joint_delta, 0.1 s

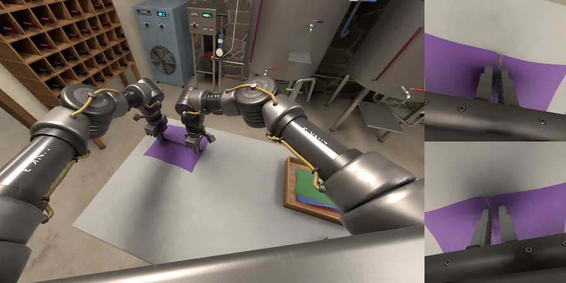R joints 86 -11 -115 53 -68 11 94, 578 10 13, 0 0 -100, -89 45 0, 14. L joints 87 2 -127 39 -62 25 18, 671 186 13, 1 1 -100, 89 -45 0, 11. Torso joints 777. Base. Camera 124 -9 618, 63 -7 -77, -12 -99 0

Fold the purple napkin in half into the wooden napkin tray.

R497498497495502501497496 L496495494488503507497499 B500500500
